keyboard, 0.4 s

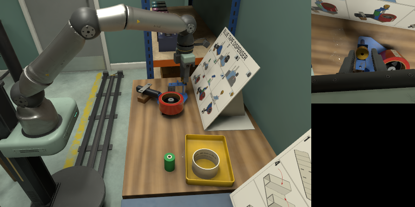R 104 477 842, 0 100 0, 23 0 -97, 36. Base. Camera 589, -3 59 81, 100 5 0

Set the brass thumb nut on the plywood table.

> d1 e11
